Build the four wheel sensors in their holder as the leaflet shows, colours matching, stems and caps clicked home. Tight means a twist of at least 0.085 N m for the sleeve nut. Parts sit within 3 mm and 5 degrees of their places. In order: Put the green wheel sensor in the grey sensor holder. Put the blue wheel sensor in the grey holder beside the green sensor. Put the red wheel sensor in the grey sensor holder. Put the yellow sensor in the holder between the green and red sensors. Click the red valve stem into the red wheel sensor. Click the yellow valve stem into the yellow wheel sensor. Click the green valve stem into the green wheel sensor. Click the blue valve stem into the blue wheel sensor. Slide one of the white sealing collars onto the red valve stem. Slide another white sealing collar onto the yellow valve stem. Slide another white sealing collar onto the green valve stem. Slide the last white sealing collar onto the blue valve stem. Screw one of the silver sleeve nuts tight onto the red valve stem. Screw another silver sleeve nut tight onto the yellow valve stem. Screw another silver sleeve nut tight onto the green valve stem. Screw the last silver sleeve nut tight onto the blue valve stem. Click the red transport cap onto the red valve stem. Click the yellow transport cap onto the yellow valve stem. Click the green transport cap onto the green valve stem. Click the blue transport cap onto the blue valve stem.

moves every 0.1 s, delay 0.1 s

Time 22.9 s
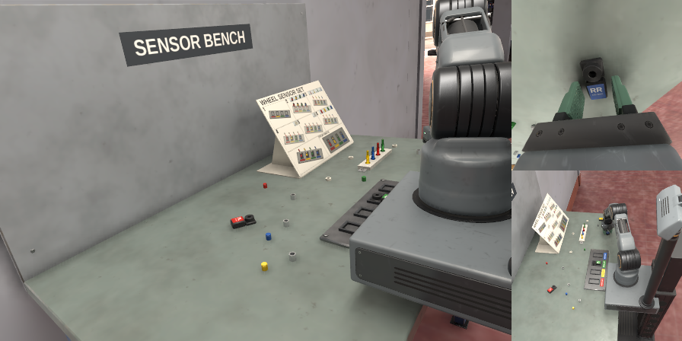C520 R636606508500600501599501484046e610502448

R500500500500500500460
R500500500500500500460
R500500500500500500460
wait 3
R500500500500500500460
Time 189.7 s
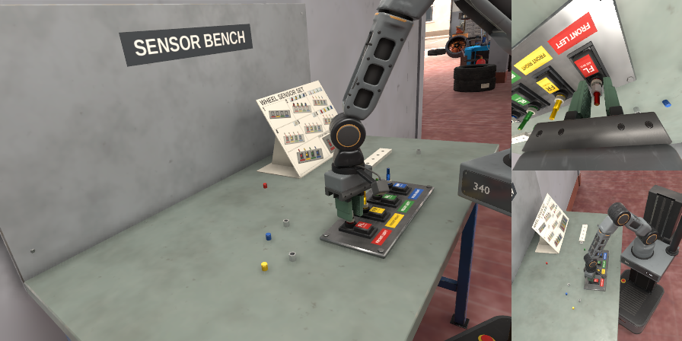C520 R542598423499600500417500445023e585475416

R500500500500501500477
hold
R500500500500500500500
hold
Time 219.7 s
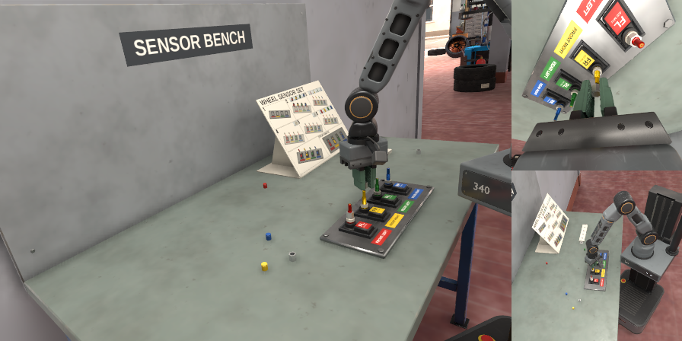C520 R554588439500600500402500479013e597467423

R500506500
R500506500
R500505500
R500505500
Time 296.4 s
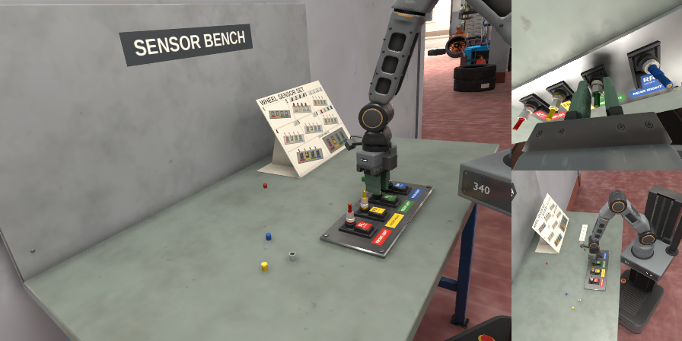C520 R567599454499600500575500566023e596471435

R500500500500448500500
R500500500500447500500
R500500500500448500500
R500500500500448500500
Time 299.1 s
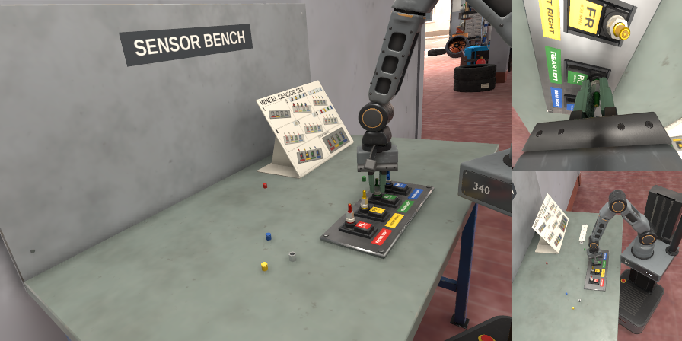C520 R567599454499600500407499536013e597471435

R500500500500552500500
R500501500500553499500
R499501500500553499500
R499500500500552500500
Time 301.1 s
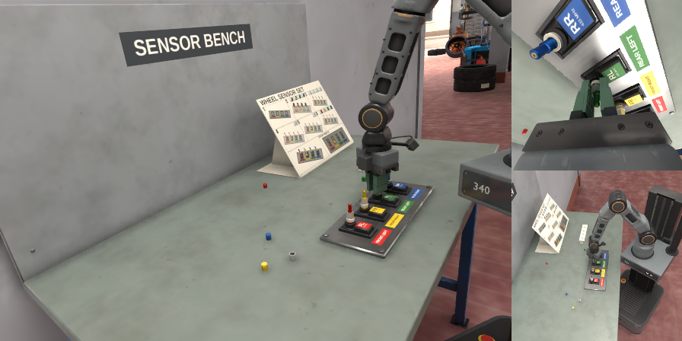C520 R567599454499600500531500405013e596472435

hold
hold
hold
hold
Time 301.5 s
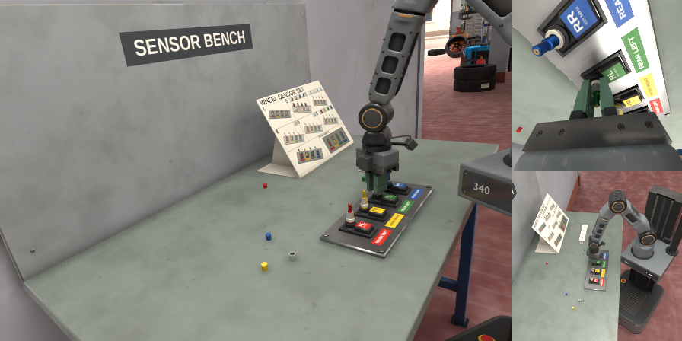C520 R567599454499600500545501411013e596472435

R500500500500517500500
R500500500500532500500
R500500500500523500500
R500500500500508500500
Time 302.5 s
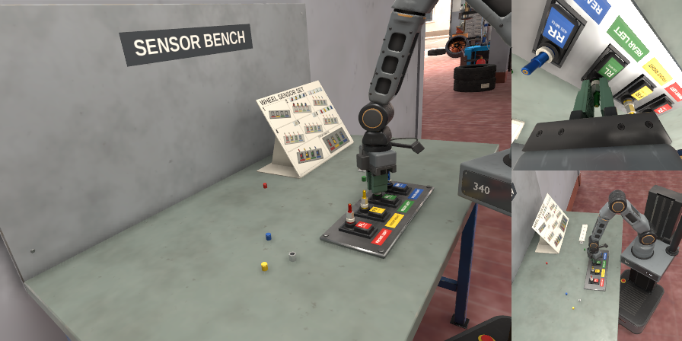C520 R567599454499600500515500401013e596471435

hold
hold
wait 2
R500497500
R500492500500500500507
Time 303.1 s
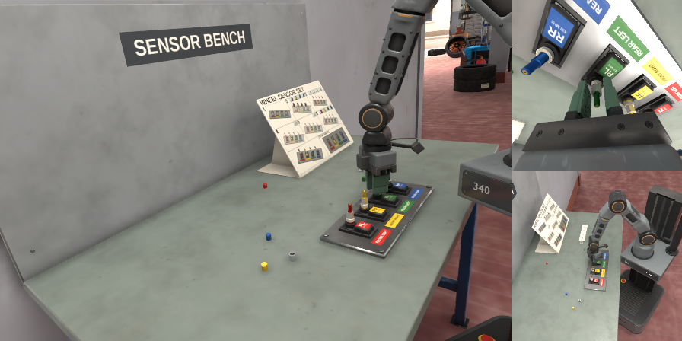C520 R567599454499600500515500401023e596472435

R499481499500499500500
R497470498500498500500
R492469492500492500500
R485475486500485500500
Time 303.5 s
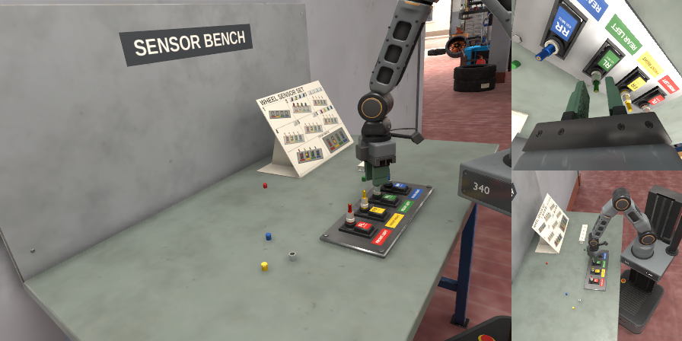C520 R567590454499600500516500401030e602467431

R476485479500477500500
R470494474500471500500
R467499471500468500500
R466500470499467500500
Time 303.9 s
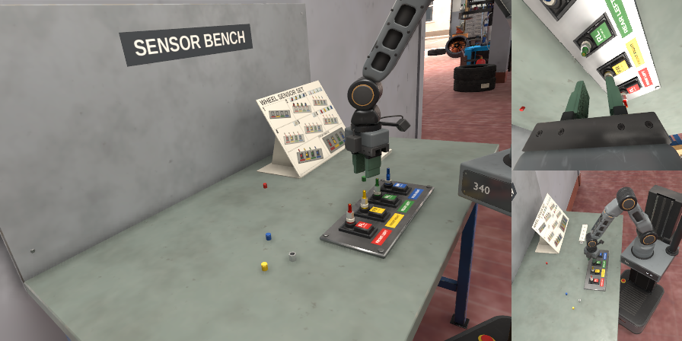C520 R557583445499600501548501412030e602464425

R466501470499466500500
R466502470500467500500
R466505470500467500500
R466508469499467500500
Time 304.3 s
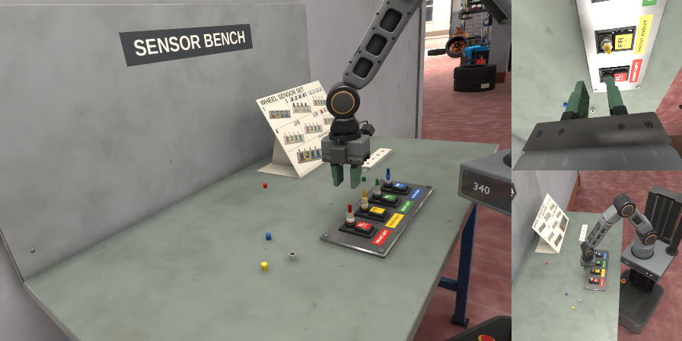C520 R541583432500600501585501447030e594468419

R466512470499467500500
R466515470500467501500
R466517470500467501500
R466517470499467500500
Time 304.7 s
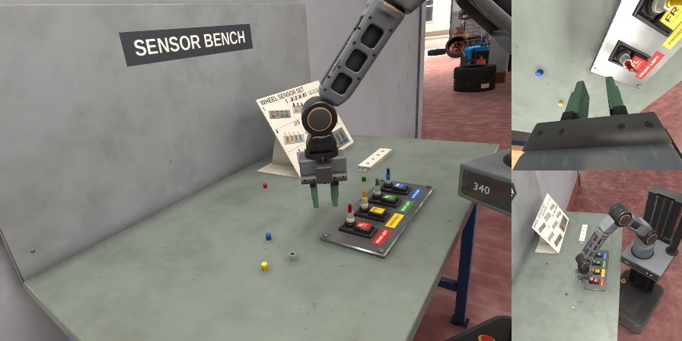C520 R528587421500600500599500489030e583476413

R467517471499468500500
R470518473500470501500
R476518479500476501500
R483516486499484500500
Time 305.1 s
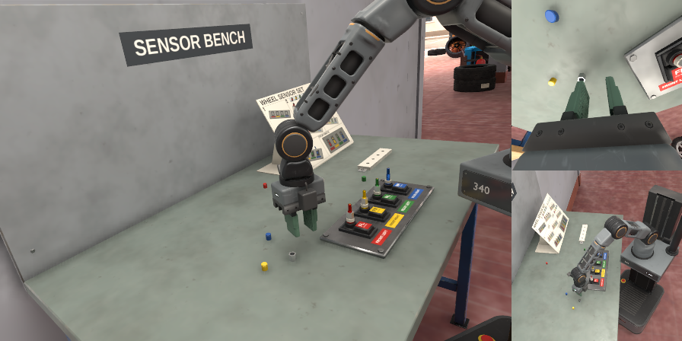C520 R511596407500600501590500544030e573488407

R491510493499492500500
R497505497500497501500
R500502500
hold
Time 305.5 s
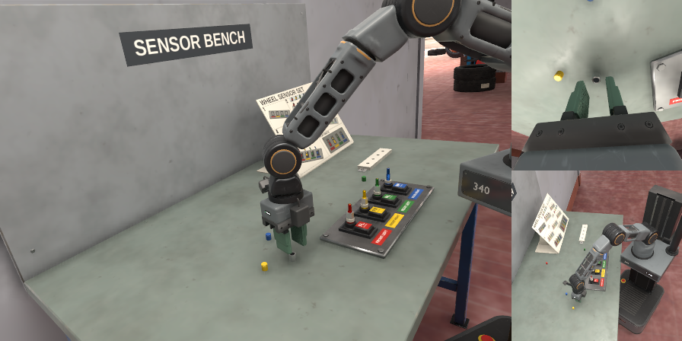C520 R506600403500600500582500557030e570494405

hold
R500500500
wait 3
R500500500500499500500
R500501500500498500500
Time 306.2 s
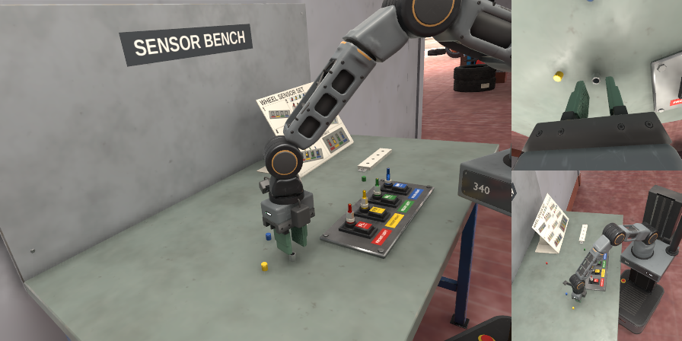C520 R506601403499600500582501557030e570494405

R499502500500495500500
R499503500500492500500
R499507501500491500500
R499511501500492500500
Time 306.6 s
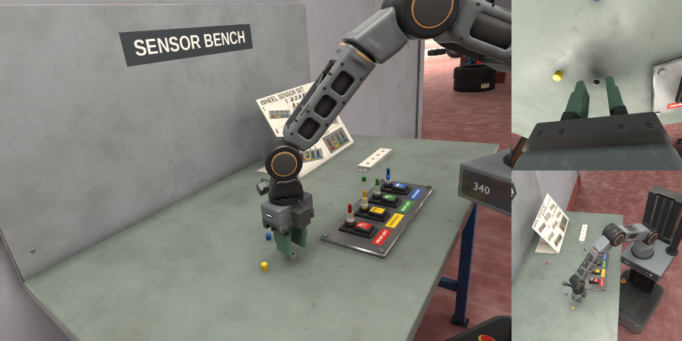C520 R506601403499600500577500563030e569495405

R500513500
R500513500500498500500
R500508500
R500504500
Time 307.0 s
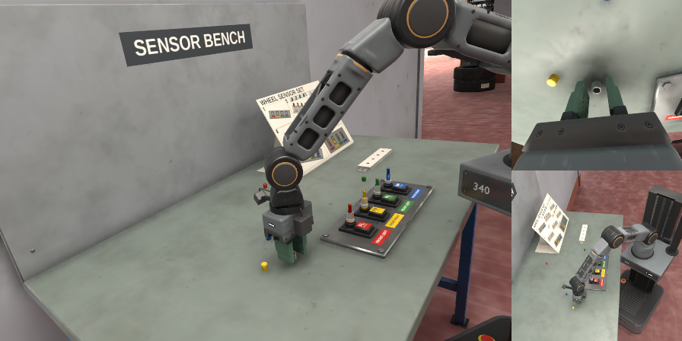C520 R506606403499600500572500569030e567499405

hold
hold
R500500500500500500470
hold
hold
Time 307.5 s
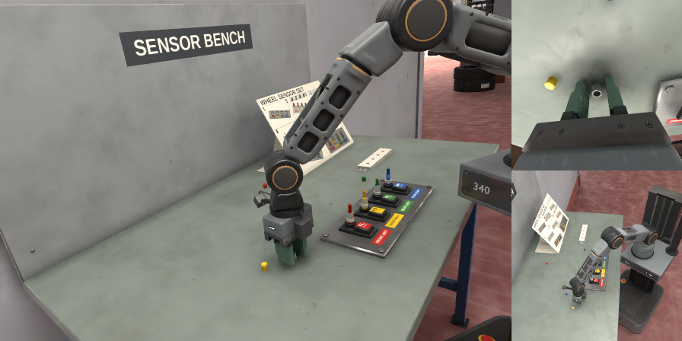C520 R506608403499600500572500570030e567500405

hold
hold
hold
hold
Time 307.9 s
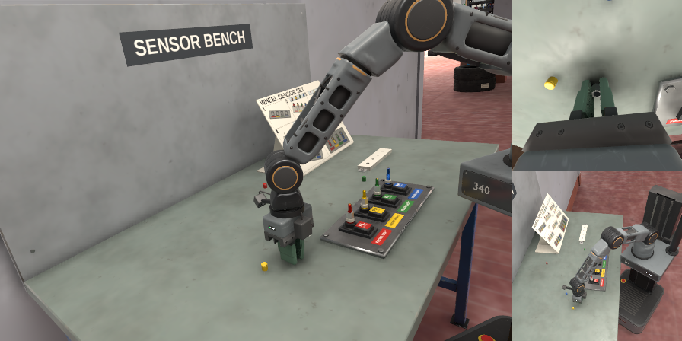C520 R506608403499600500572500570013e567500405

hold
R500497500
R501492501
R505482504500497500500
R510473510499492500500
R520472519499483500500
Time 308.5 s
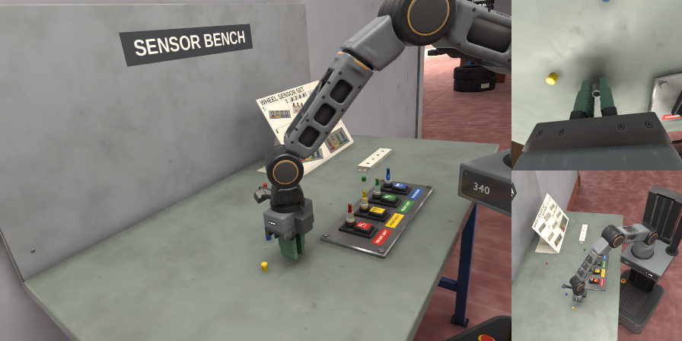C520 R506604404499600500571500571013e569496406

R530477528500475499500
R535480533501470499500
R537482535500468500500
R538482536500468500500
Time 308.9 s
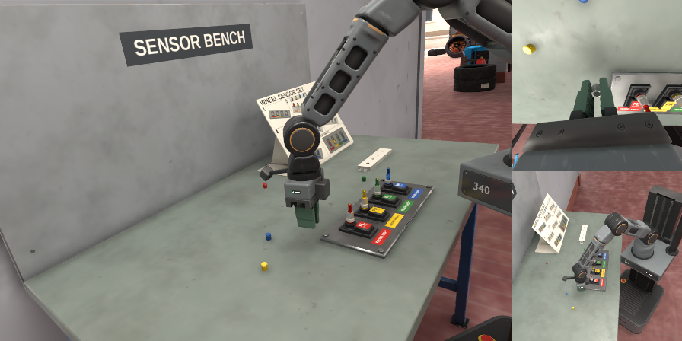C520 R519593414499600500542501591013e578482411

R538483537500468499500
R538484536501468499500
R538485536501467500500
R539488537500467500500
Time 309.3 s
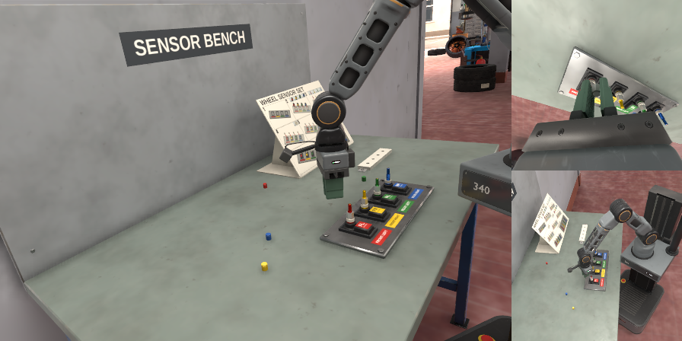C520 R534586428499600499500501600013e590471418

R539493538500467499500
R539496538501466499500
R540498538501466500500
R540498538500466500500
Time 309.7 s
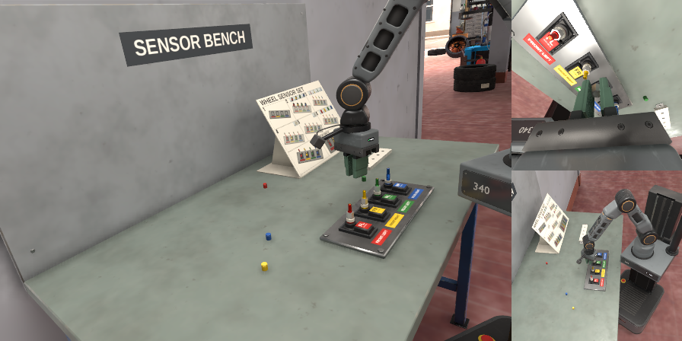C520 R554582446499600500446500584013e601465425

R540498537500466499500
R538500536501467499500
R535502534501470500500
R526508525500478500500
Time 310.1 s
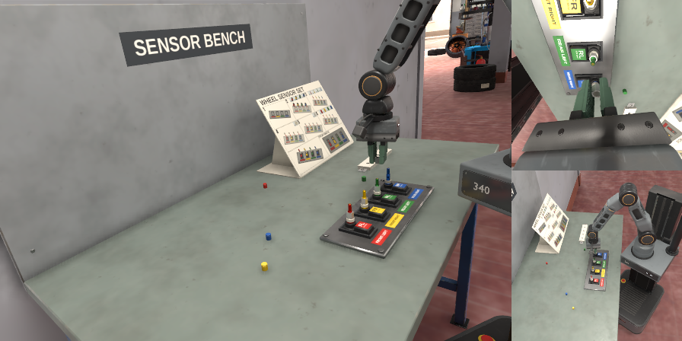C520 R572581461499600500412499547013e610462431

R516514516500486500500
R507514508
R502509503501498499500
R500504500
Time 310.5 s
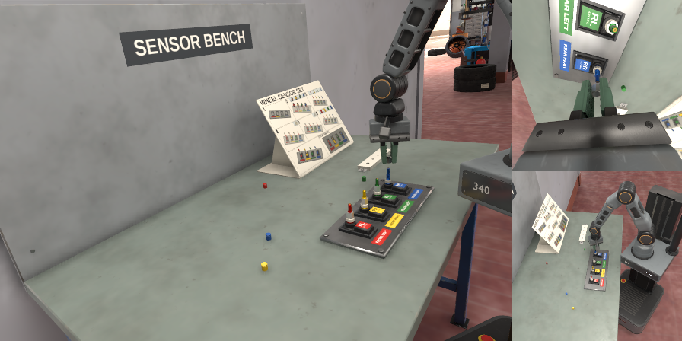C520 R580586469499600500403499525013e611464437

R500501499500500500500
R500500500
hold
hold
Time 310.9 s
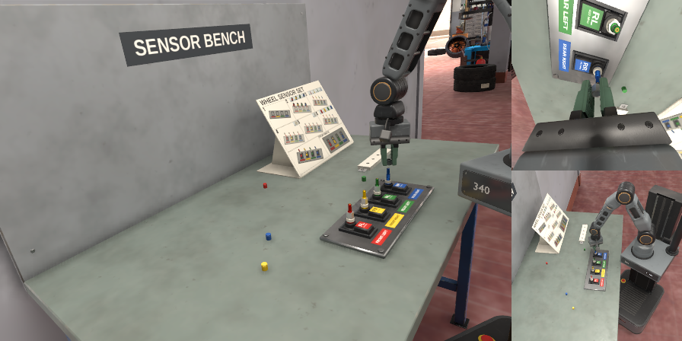C520 R580587469500600500403500524013e611464437

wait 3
R499501501
R499502502501500500500
R500504501
R500505500
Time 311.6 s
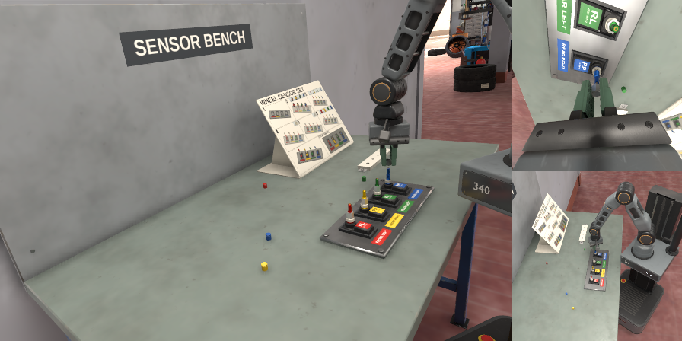C520 R580587470500600501403500524013e610465438

R500505500
R500505500
R500505500
R500505500
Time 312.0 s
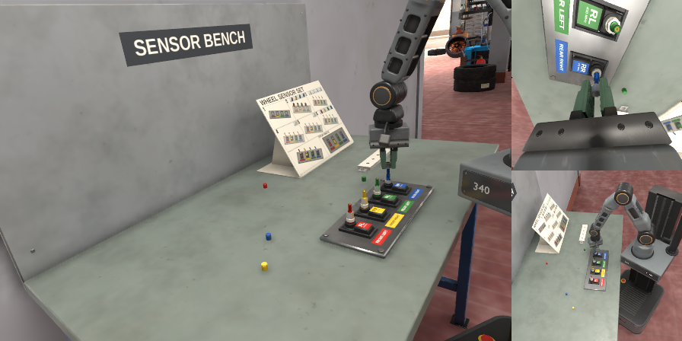C520 R580590470500600501403499524013e609466439

R500505500
R500505500
R500505500
R500506500
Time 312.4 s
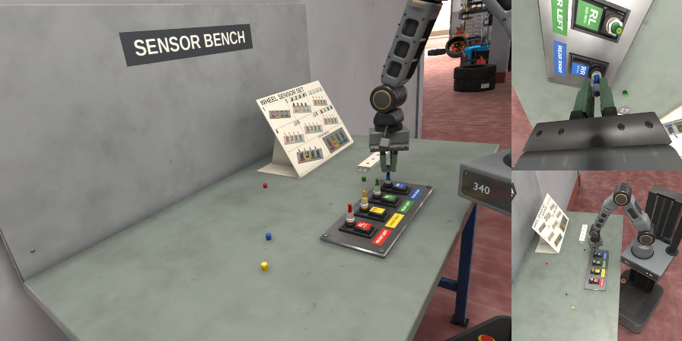C520 R580592470500600501403499524013e608467440

R500506500
R500505500
R500505500
R500505500
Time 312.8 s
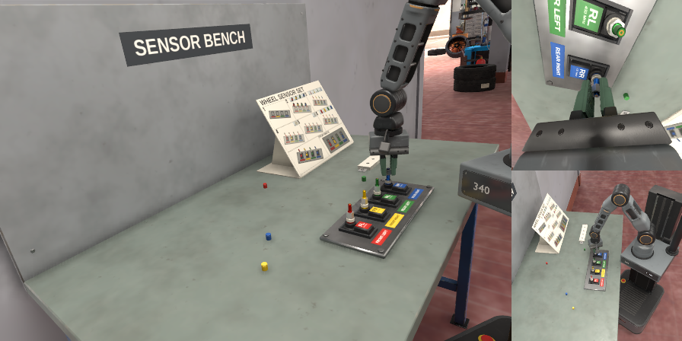C520 R580594470500600501403499524013e606469442

R500505500
R500504500
R500504500
R500503500
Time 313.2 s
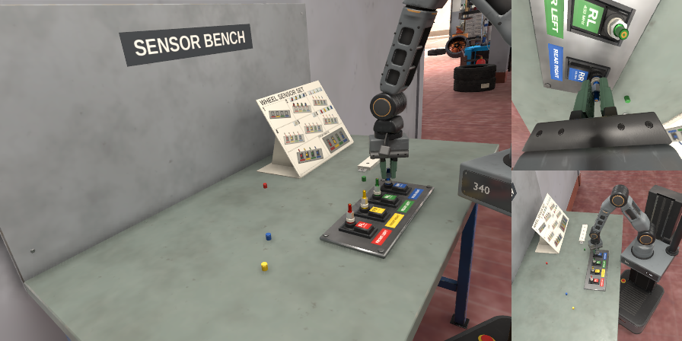C520 R580597470500600501403499524013e605470443

R500502500
hold
hold
R500501500500521500500
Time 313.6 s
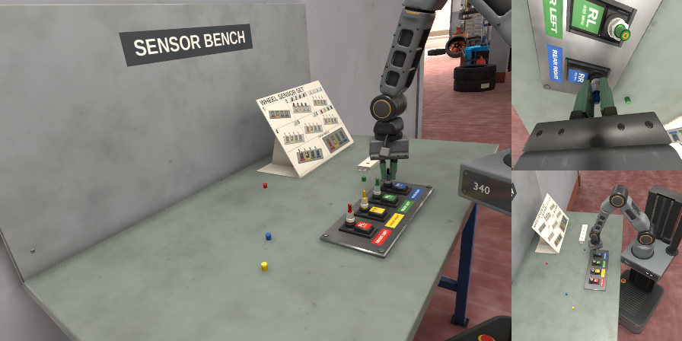C520 R580597470500600501403499524013e605471444

R500501500500543501500
R500501500500550500500
R500501500500551500500
R500501500500551500500
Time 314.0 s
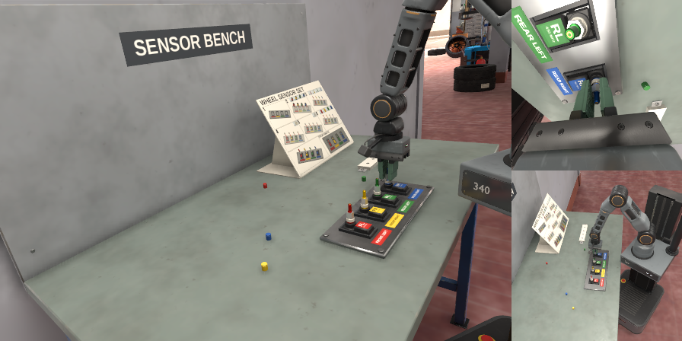C520 R580597470499600501427499569013e605471444

R500501500500551500500
R500501500500551500500
R500501500500551500500
R500501500499551500500
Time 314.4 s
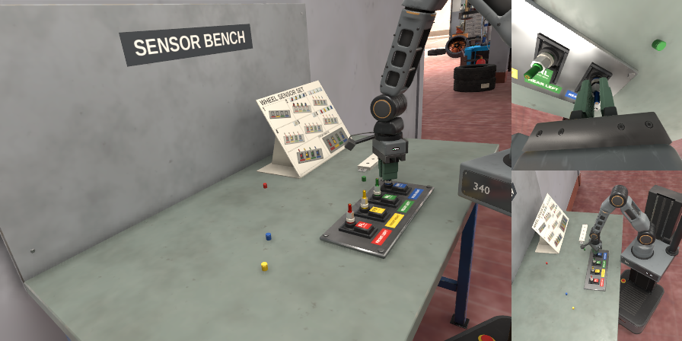C520 R580597470499600501506499600013e605471444

R500501500499551500500
R500501500500551500500
R500501499500551500500
R500501499500551500500
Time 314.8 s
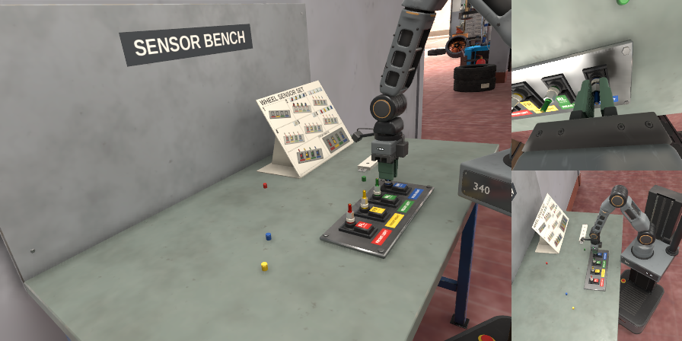C520 R580597470499600501574500567013e605471444

R500501500500551500500
R500501500500551500500
R500501500500551500500
R499501500500551500500
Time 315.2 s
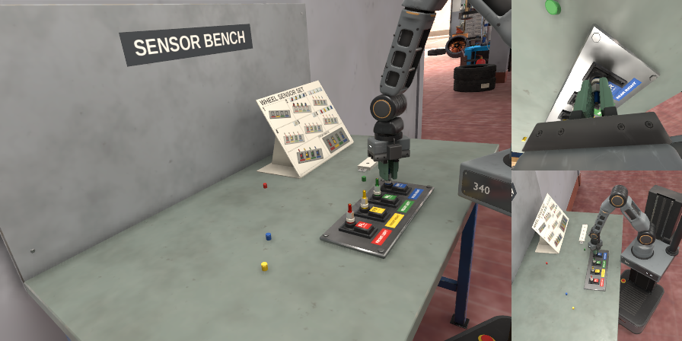C520 R580598470500600501600500505013e605471444

R499501500500551501500
R499501500500551501500
R499501500500551500500
R499501500500551500500
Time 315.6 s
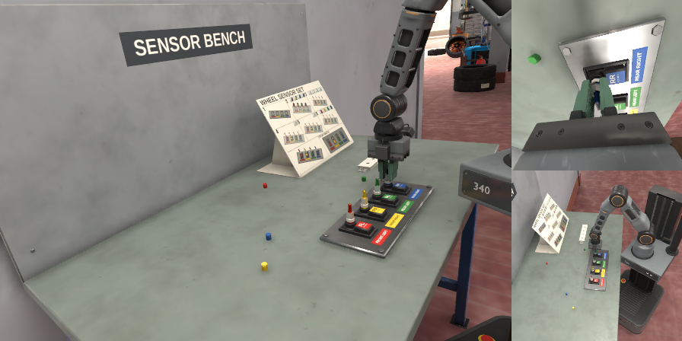C520 R580598470499600501568501426013e605471444

R499501500500551500500
R499501500500551500500
R499501500501548501500
R499501500501536501500
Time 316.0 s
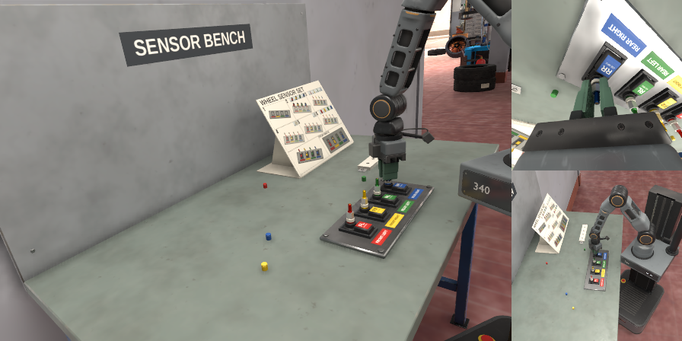C520 R580598470500600500497500400013e605471444

R499501500500524500500
R499501500500519500500
R499501500500517500500
R499501500500517500500
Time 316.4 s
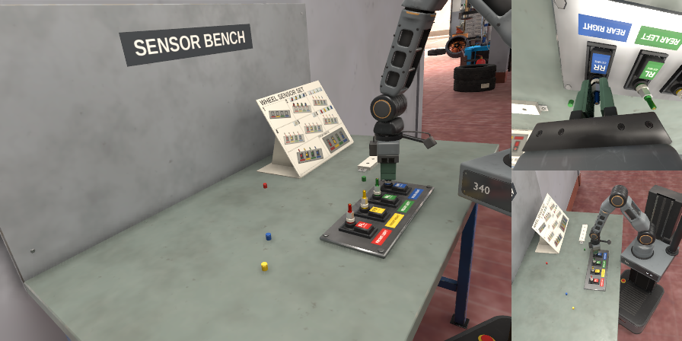C520 R580598470499600501461501408013e605471444

R499501500500516500510
R499501500500510501500
hold
hold
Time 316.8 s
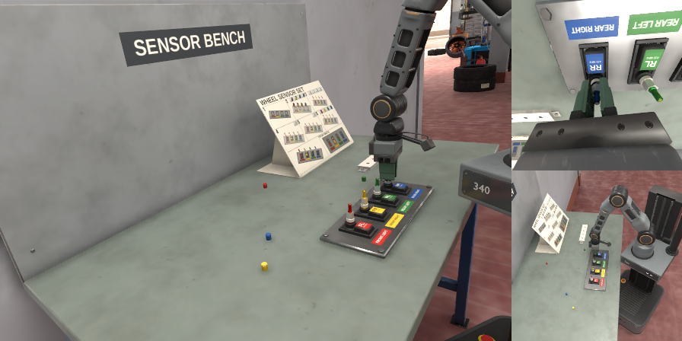C520 R580598470499600500445500417013e605471444

hold
hold
hold
hold
R500500500500477500500
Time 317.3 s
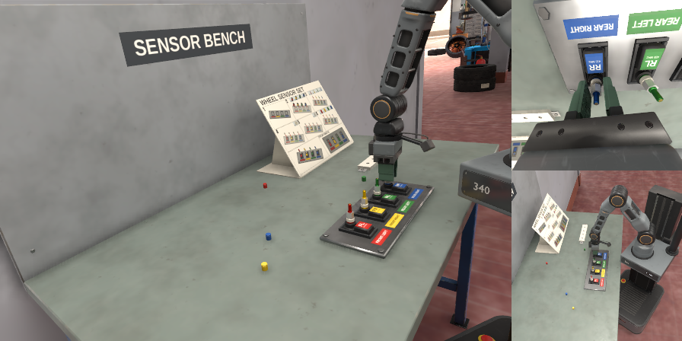C520 R580598470499600501445500417023e605471444

R501500500500455500500
R500500500500448500500
R500500500501448500500
R500500500501448500500
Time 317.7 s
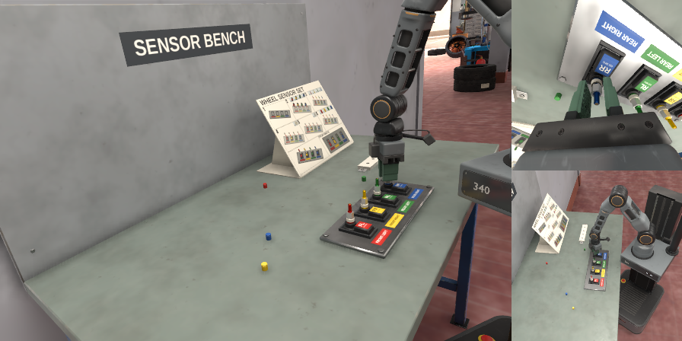C520 R580598470499600501505501400023e605471444

R500500500500448500500
R500500500500448500500
R500500500500448500500
R500500500500448499500
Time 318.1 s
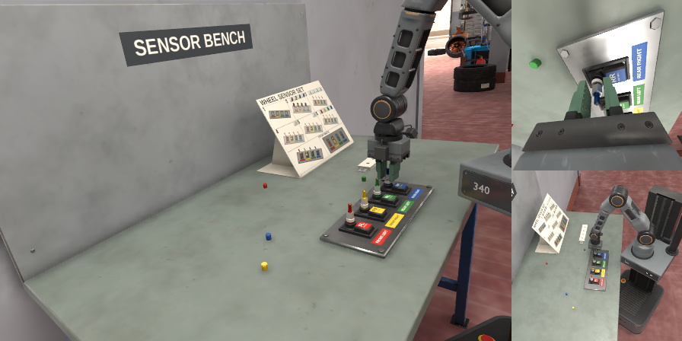C520 R580598470499600501576502435023e605471444

R500500500500448499500
R500500500500448500500
R500500500500448500500
R500500500500447500500
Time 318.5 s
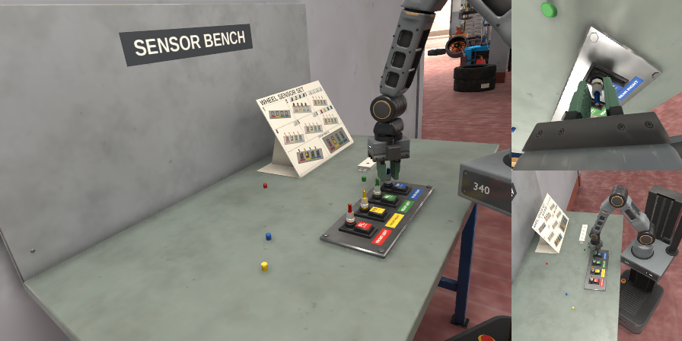C520 R580598470499600501600501509023e604471444

R500500500500447500500
R500500500500448500500
R500500500500448500500
R500500500500448500500
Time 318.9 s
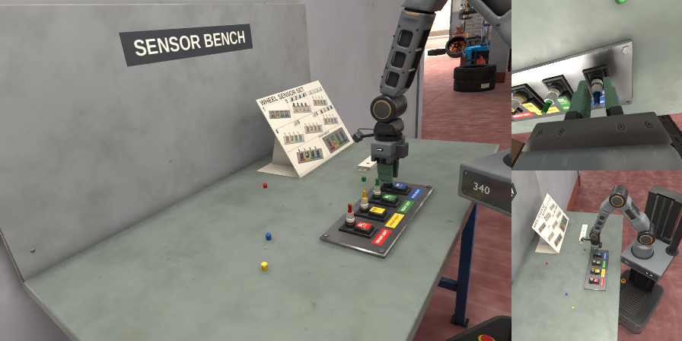C520 R580598470499600501562500578023e604471444

R500500500500448500500
R500500500500448500500
R500500500500447500500
R500500500500447500500
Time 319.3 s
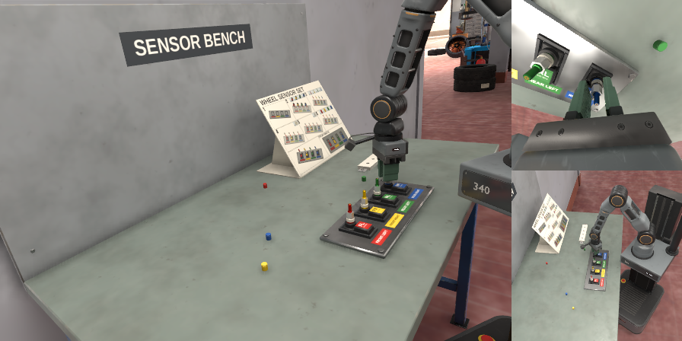C520 R580598470499600501487499599023e605471444

R500500500501448500500
R500500500501448500500
R500500500500448500500
R500500500500448500500
